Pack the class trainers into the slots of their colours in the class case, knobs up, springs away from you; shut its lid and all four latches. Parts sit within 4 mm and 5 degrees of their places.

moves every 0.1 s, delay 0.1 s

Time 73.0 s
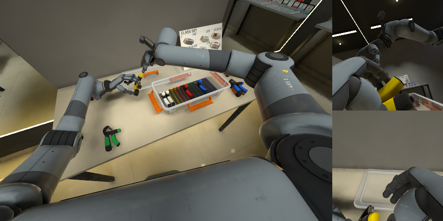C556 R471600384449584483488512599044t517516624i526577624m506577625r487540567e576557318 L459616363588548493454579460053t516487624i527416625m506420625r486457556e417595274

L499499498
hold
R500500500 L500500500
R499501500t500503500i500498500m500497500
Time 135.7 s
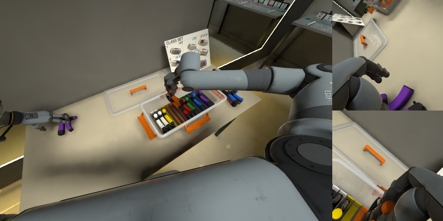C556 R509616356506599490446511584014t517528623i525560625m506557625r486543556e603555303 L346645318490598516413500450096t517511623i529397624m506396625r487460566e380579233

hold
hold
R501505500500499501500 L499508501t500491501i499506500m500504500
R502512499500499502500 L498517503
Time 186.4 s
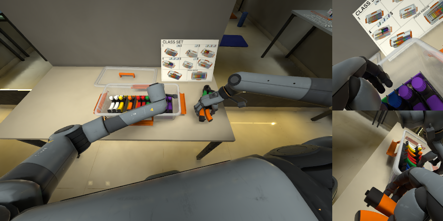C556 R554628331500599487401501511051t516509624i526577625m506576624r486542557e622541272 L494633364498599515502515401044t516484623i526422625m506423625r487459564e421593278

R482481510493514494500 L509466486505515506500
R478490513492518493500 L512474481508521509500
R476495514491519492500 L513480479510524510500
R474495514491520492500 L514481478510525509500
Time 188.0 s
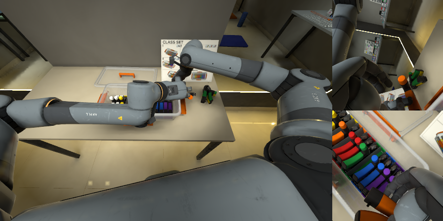C556 R513616352494574433479564573051t516509624i526577625m506576624r486542557e592562310 L516594330512572568401515502044t516484623i526423624m506423625r487460566e399556281

R485497509495513495500 L508509508502508503500
R491498506497508497500 L505511511
R496499502499504498500 L502507508
L501503502
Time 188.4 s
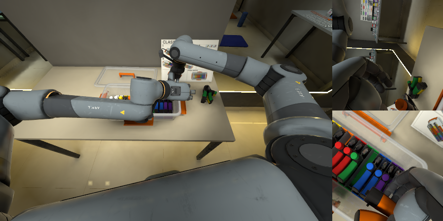C556 R507615355487569429496571570051t517509624i526578625m506575624r486542557e586562313 L518598333516571569401510512044t516484623i526423624m506423625r487460566e401556282

R500499499500500500500
hold
Lt500498500i500501500m500502500
L500503503501501500500t500495500i500504500m500505500
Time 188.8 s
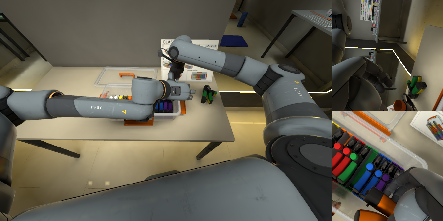C556 R507615355486569429497571570051t517509624i526578625m506575624r486542557e586562313 L519598333516571569401510512044t516484623i526423624m506423625r487460566e401556283

R500499500 L501507507
L503513512501501501500t500496500i500504500m500505500
L504517516t500496500i500504500m500505500
L504516516500501500500m500505500
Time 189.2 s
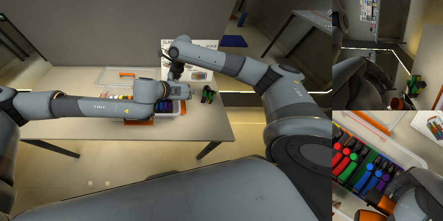C556 R507615355486569429497571570051t517509624i526578625m506575624r486542557e586562313 L520602338516570570401509514034t516479623i526428624m506429625r487460566e404559284

L503514514t500497500i500503500m500505500
Rt503534493i499484497m500484495 L502509508t500497500i500503500m500505500
L501503503t500497500i500503500m500505500
Lt500497500i500503500m500505500
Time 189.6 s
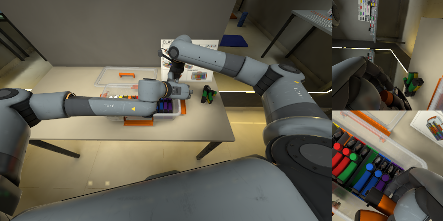C556 R507615355486569429497571570050t516510624i526578625m506576625r486542557e586562313 L521607342517570569401509514025t516476623i525432624m506435625r487460566e406561285

Lt500496500i500503500m500505500
Li500503500m500505500
Rt505532494i499483497m500482494 Lt500496500i500503500m500500499
L500501500t501500500i500503500m500499499
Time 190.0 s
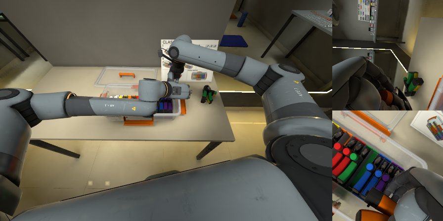C556 R507615355486569429496571570050t515510624i526578625m506576625r486542557e586562313 L521607343516570569401509514019t517474624i525436624m506439625r487460566e406561285

Li500503500
Lt500496499i500499500m500502499
Lt502483495i500505498m500508497r500500498
Lt503471490i499511496m500513494r500500497
Lt504468487i499515495m500515493
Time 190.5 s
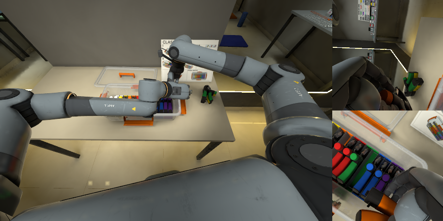C556 R507615355486569429496571570050t515510624i526578625m506576625r486542557e586562313 L521607343516570569401509514016t517471623i525437624m506440624r487460565e406561285

Rt505528495i499486497m500484495 Lt504469488r500500497
Rt502512499i500494499m500493498 Li499515495m500515493r500500497
Rt501500500i500501500m500500501 L500499500r500500497
R499498500t501500500m500499500 L500498500i499516494r500500497
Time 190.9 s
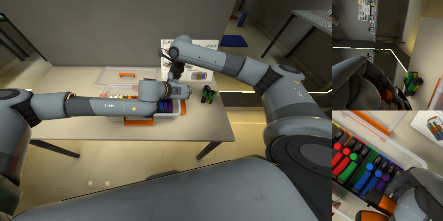C556 R507615355486570429496571571056t515507623i527581625m506579625r486542557e586562313 L521607343516570569401509514014t517469623i525437624m506439624r487460561e406561285

R499497499t500501500i500499500m500499499 L501497500
R500496500t500501500i500499500m500500499 L501497500t504471488m500516492r500499497
R501494502t501499500i500502500m500503499 L500497500
R501490508t502495500i501508500m500510500r500499505 L497498502499498499500t503472489i499516494m500515493
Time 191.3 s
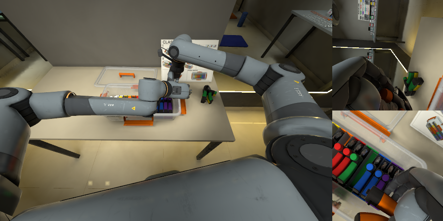C556 R507614355486569429497571570060t515506623i527583625m506581625r486542557e586562313 L521606343516570569401509514014t517469623i525437624m506440624r487459558e406560285

R502485514t502490500i501514499m500517499r500498506 L492499505497495498500t503479493i499512496m500512495r500499499
R506484518501498500500t501487500i501514500m500517500r500498507 L482500510494488497500t502480493i499511496m500511495
R510486519502496501500t501488499i501511500m500514500r500499505 L473499515491481496500r500499499
R517493517505492503500t500494499 L468499518489478494500t502476491i499513495m500512494
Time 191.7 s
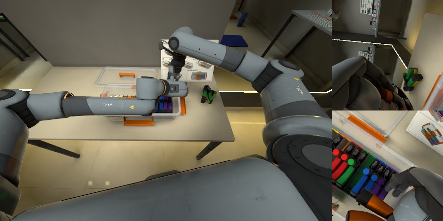C556 R509608362488570430495570571089t516493623i528598625m506599625r487540564e583559315 L515607346509575566401513499015t517470623i525437624m506440624r487458557e403562283

R525504514508486504500i500504500m500503500r500500502 L466499519488476494500t503473489i499514495m500513493r500499500
R531512510511482505500t499495499 L463502521487474495500t503470488i499516495m500515493e490501492
R537520507512479505500t494496499e527503484 L460498526488473494500m500515493e492498494
R536518508513479507500e527502483 L464500522488475493500i499516494
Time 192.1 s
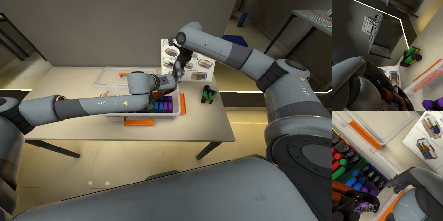C556 R521610368497578438474560576096t517490623i529603625m506604625r487540566e591559311 L499607354495586551410518461014t517470623i525437624m506440624r486457556e399563279

R536516508513479507500e525501483 L463500522488475494500
R536513508513479506500t500501500e523502482 L463500521487475494500
R537510508513479506500e522502481 L462500521487475494500
R537508508513479506500e520500482 L463500521488475494500
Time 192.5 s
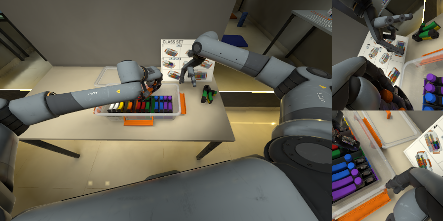C556 R537617373507589455444541573096t516490623i529602625m506604625r487540567e602560303 L482608363489595530434515427014t517470623i525437624m506441624r486457557e397562278

R536508508512479506500 L464501521488475495500
R537511508512479506500 L463501521487475495500
R537515508512479506500 L462500521487475494500
R537522509512479507500 L463501520488476494500
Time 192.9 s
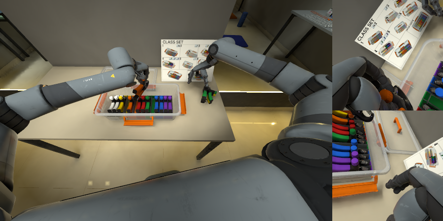C556 R554622377509597476420522556096t516490623i529602625m506604625r487540567e608561296 L465609372491599506468503405014t517470623i525437624m506441624r486457557e399561280

R537529509513479507500 L466503517489478495500
R535531508512480505500 L475507508492483496500
R532529507511481505500 L484511498495489498500
R524522505509486504500 L491512492497495500500
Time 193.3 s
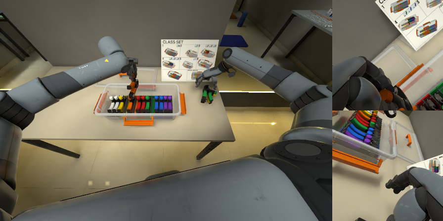C556 R570635381504600496405505531096t516490623i529602625m506604625r487540567e608568294 L453611376500599490496490401014t517470623i525437624m506441624r486457557e400561281

R515514503506491502500 L497509491
R508507502 L500504494
hold
L500500499500500500500
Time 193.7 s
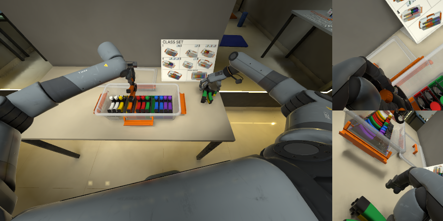C556 R576640383500600504402500520096t516490623i529602625m506604625r487540567e607571295 L451615374500599488499488401014t517470623i525437624m506441624r486457557e399562280

hold
Rt500504501i500499500m500499500
R500506499t500509501i500496500m500495500 L500503497e499498500
R502514498i500497500 L499508495501501501500e496500496
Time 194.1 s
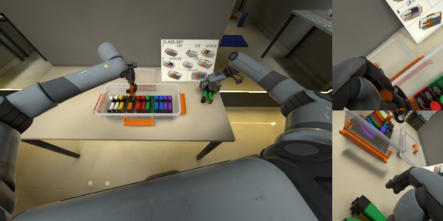C556 R576640383501600504402500520093t516492623i528599626m506603625r487540567e606571295 L451615374500599489499489401014t517470623i525437624m506441624r486457557e399562279

R502523498500501500500i500500499m500495500 L499516493503501501500e494508492
R502528499t500505500i500503498m500495500 L499524491504500501500e494512491
R501527500t500505500i500504498m500495500 L499528491504500500500
R501522501t500505500i500504498m500495500 L499528492504500500500
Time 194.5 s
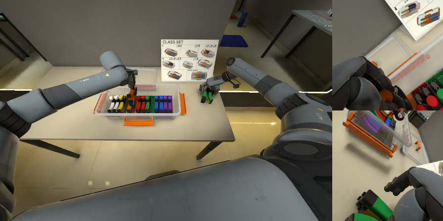C556 R576651382501600503402500521077t517501624i528594627m506596625r487540567e603576296 L451623371498600493498493400014t517470623i525437624m506441624r486457557e396567276

R500513501t500505500i500504498m500495500 L500529493505500500500
R499504500t500505500i501509498m500495500 L500526494506500500500
Rt500504500m500495500 L499522494507499500500
Rt500504500m500495500 L499520493508498499500
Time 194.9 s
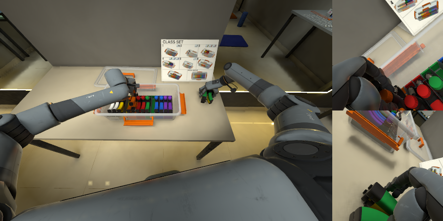C556 R576656382501600503402500521070t517507624i528597626m506590625r487540567e601578296 L450636368498600501499501400014t517470623i525438624m506441624r486457557e395574271

Rt500504500m500495500 L500518493508496499500
R500500500t500504500m500495500 L499516494507495500500
Rt500504500m500495500 L500512496504497500500
Rt500501500i500501500m500499500 L500508498
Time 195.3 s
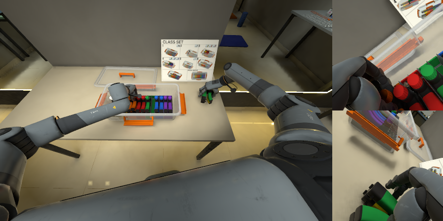C556 R576656382501600503402500521066t517510624i529601625m506585625r487540567e602578296 L450643366498599512504512401014t516470623i525438624m506440624r486457557e395582266

Rt501514499i500494502m500493499r500500498 L500504499
Rt502527496i499487503m500487497r500500497 L500501500
Rt502533493i499484503m500483496r500500497
Rt501529494i499488502m500481496r500500497
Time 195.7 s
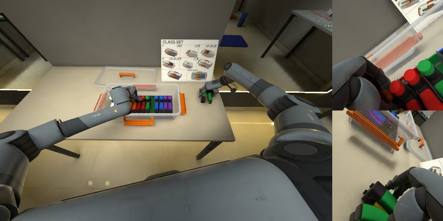C556 R576656383501600503402500521057t518515624i528593627m506586625r487540564e601578297 L450645366498599513505513401014t516470623i525438624m506440624r486457557e395582266

Rt501530492i499489500m500477495r500500497
Rt502530492i499488500r500500497
Ri500490499r500500497
Rm500477494r500500497
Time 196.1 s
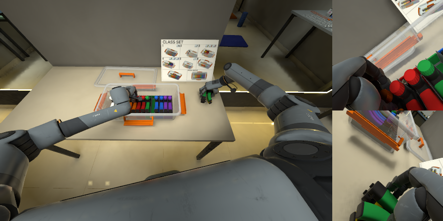C556 R576656383501600503402500521053t517517623i527590627m506585625r487540561e601578297 L450645366498599513504513401014t516470623i525438624m506440624r486457557e395582266

Lt503474490i499513495m500513493
Lt501489497i500505498m500506497
R500498500t502530492i500492501m500478495r500501499 L500500500t500501500i500499500m500499500
R500494500 Lt500501500i500499500
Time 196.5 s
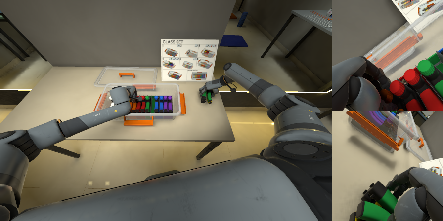C556 R576656383501600504402500521053t517517623i527589626m506584624r487540558e602578296 L450645366498599513504513401015t516471623i525437624m506440624r486457557e395582266

R500488499 Lt500502500i500499500m500499500
R500478499i500491500r500501499e510487497 L500500499501500500500t500502500i500498500m500498500
R500469500e512482497 L499499499t500504500i500496500m500495500e499497500
R499462499500501500500 L499494499t500510500i501490501m500486500r500501504
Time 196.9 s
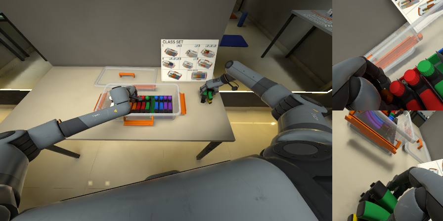C556 R576649382501600504402500521053t517517623i527589627m506584624r487542557e605573295 L450644366498599513505513401020t516473623i525435624m506437624r486457557e395581266

R497460497498502499500 L500487499t501512500i501488501m500485500r500503506
R494465494496505498500 L500475497t501507500i501492500m500490500r500502507
R489472490494508497500 L501463496m500497500r500501505
R483482485491512495500 L509458493501505501500r500500504
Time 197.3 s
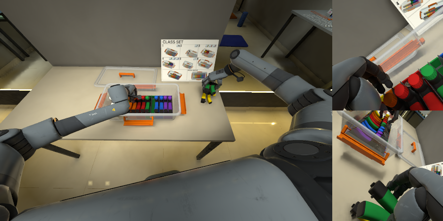C556 R574633381503600499404503527053t517517623i527589626m506584624r487542557e611565292 L450636365499599513505514401044t517484623i526423625m506423624r487460563e392577266

R479489483488515493500 L521459488502511503500e492479502
R477493481487516492500 L533467480504519505500e493481501
R477493481487517492500 L543476475506525506500e495487500
R477494481487518493500 L548480472506528506500
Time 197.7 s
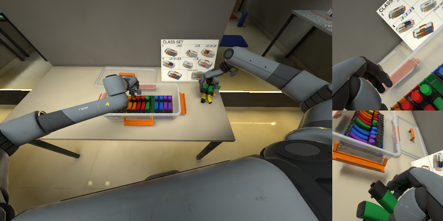C556 R566628372512597480413520546053t517517623i527589626m506584624r487542557e612560292 L461620358497598519482518403044t517484623i526423624m506423624r487460566e389570266

R478494481488518493500 L549479471506528506500
R478494481487517492500 L549479471506528506500
R477494481487517492500 L550480471507529506500
R477494481487517492500 L549480472507529506500
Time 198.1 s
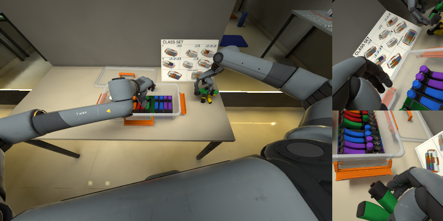C556 R556626363515589457432540561053t517517623i527589626m506584624r487542557e610559294 L483611346497595531442523422044t517484623i526423624m506423624r487460566e391566270

R478495481487517492500 L548480472506528506500e512482519
R478495481487518492500 L549479472506528506500e513477521
R479495481487518492500 L548480472506528506500
R478495480487517492500 L549480471506529506500
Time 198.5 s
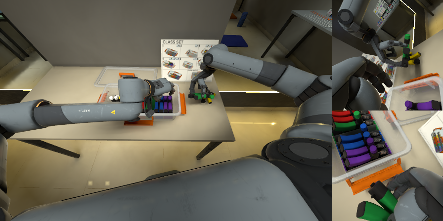C556 R546623354511577437456560566053t517517623i527589626m506584624r487542557e607560298 L505602334503591541412522457044t517484623i526423624m506423624r487460566e397557279

R479495480487517492500e490498511 L548479472506529506500
R479495480487517492500 L548479472506528506500
R479494480487517492500 L547480473506528506500
R481495481488516493500 L540490482505523505500
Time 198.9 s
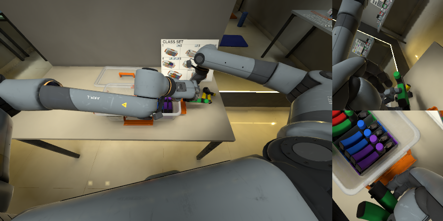C556 R536620345501562422481577561053t517517623i527589626m506584624r487542557e603559302 L527593321513588546401514501044t517484623i526423624m506423624r487460566e410542289

R484496484490514494500 L530503493504516503500
R488497489492510495500 L518511501502508501500
R491498493495506497500 L508514506
Ri500492501r500501500 L502510505
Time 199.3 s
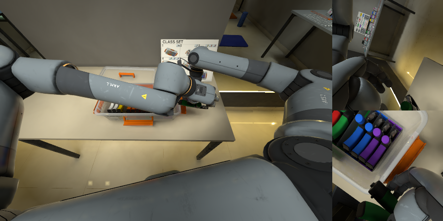C556 R529619338490551415499586552053t517517623i527589626m506584624r487542557e600560304 L538595319518586547403509521044t517484623i526423624m506423624r487460566e418541293

R499499499499501500500 L500503502500500500500
hold
Rt502529492i500491500
Lt500498500i500501500m500501500
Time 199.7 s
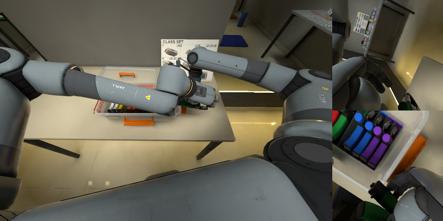C556 R529618338489550414500586550053t517517623i527590627m506585625r486543557e600560304 L539596320519586547403509522044t517484623i526423624m506423624r487460566e419541294

L499506502500501500500t500495500i500504500m500505500
R499499500500500499500i500492500 L498513504501503501500e503499501
Ri500492500 L500519507501503502500t500496500i500504500m500505500
R500500500i500492501 L502523510501503502500t500497500i500504500m500505500
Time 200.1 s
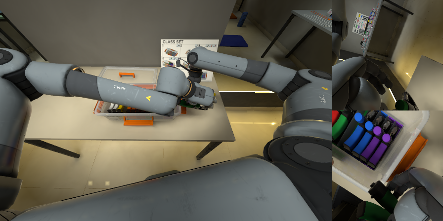C556 R528619338489550414500586550053t516518623i527590626m506585624r486543557e600560304 L539601321519586547403508524036t517480623i526426624m506427624r487460566e420542294

Ri500491501 L503523511t500497500i500504500m500505500
Ri500491501 L503520510t500497500i500504500m500505500
Ri500491500 L502512506t500497500i500504500m500505500
Ri500491500 L500504502t500497500i500504500m500505500
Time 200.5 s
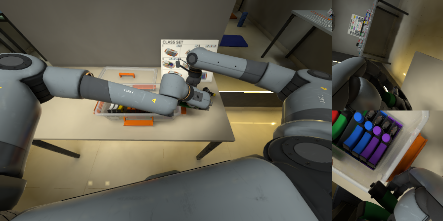C556 R528619338489550414500586550053t516518623i527590627m506585625r486543557e600560304 L540610326519586547404506526027t517476623i526431624m506434624r487460566e423547295

Ri500491500 L500501500t500497500i500504500m500505500
Ri500492500 Lt500496500i500504500m500505500
Ri500492501 L500500500t500496500i500504500m500501500
Ri500492501 Lt500496500i500504500
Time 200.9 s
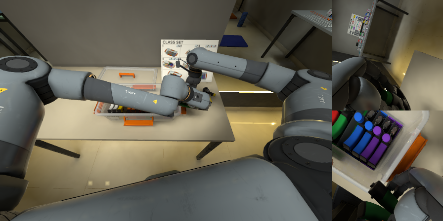C556 R529619338489550414500586550053t516518623i527590626m506585625r486543557e600561304 L540611326519586547404506526019t517474623i525436624m506438625r487460566e423547296

Ri500491501 Lt500499500i500499500m500501499
Rt504528492i500491500 Lt501490497i500504498m500507497r500500499
Ri500491500 Lt502478493i499510497m500513495r500500497
Ri500491500m500477494 Lt503467487i499516494m500517492
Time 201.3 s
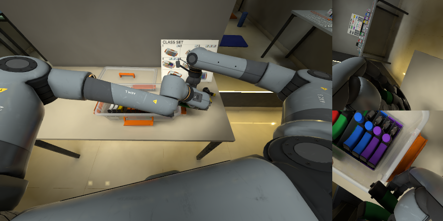C556 R529619338489550414500586550053t516518623i527590626m506585625r486543557e600560304 L540611326519586547404506526016t517472623i525438624m506439624r487460565e423547295

Ri500491500 Lr500500497
Ri500491501 Li499515494m500516492r500500497
Rt503525495i500493501m500480496 Lm500517492
R500499499500500500500t501510499i500497501m500491499 Lr500500497
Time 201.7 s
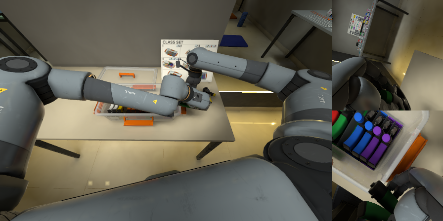C556 R529619338489550414500586550053t516518623i527590627m506585625r486543557e600560304 L540611326519586547404507526015t517471623i525438624m506440625r487459561e423547295

R500498499t500500499i500500499m500499500 L500499500
Rt500500499i500499500m500500499 L500498500r500499497
R499498500t500500499i500500501m500500499 L500497501
R500496502t500499500i500501501m500501500
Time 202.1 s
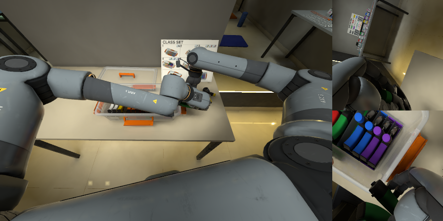C556 R528618338489550414500586550060t516515623i528593626m506589624r486543557e600560304 L540610326518586547404506526015t517470623i525438624m506440625r487459558e423546295

R500494505t500496500i500502500m500502500 L500498500r500499499
R501491512t501485500i501509497m500508500r500499504 L497498503499497499500
R503487519t501479501i501512497m500515500r500497506 L492498507498493499500
R506488524502498501500t501481500m500515500r500498507 L484499514495486498500
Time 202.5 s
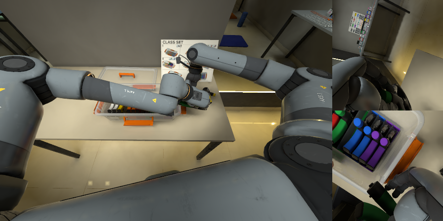C556 R529614343489550414500586550082t517501624i529602624m506598625r487541560e598559306 L538610328516587547402507521015t516470623i525438624m506439625r487458557e422547295

R509491526504494502500t500489499m500507500r500499505 L477498521493480497500
R513499523508489505500r500500504 L471499526492475497500
R518506519512485507500m500499500 L470499527491473497500
R523510516514482508500 L469500528491472498500
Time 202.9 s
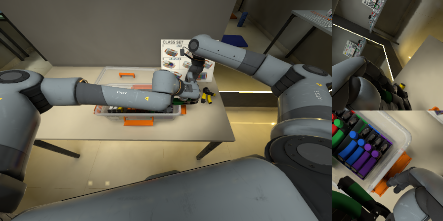C556 R535614354498559419486580559096t520492623i529606623m506605625r487540566e597559307 L527610337506592539402513485015t516470623i525438624m506439625r487458557e415555291

R526514514515480509500t497498499 L468497532492472498500
R524513515516480510500t499499500 L469499529491472497500e493504496
R524511515515480509500 L469499528491472497500
R524509515515480509500 L469499529491473497500
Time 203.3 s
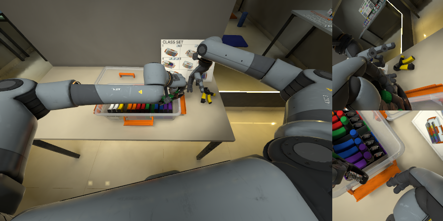C556 R546619361511576436456561566096t517489623i529607623m506604625r487540566e603560302 L512609351496597526418511443014t516470623i525438624m506440625r487458557e411557289

R524506515516480509500i500499501 L468499529491473497500
R524504515515480509500i500497501 L469499528491473497500
R525505515515480509500 L469499528491472498500
R525510515515480509500 L469499529491473498500e506495504
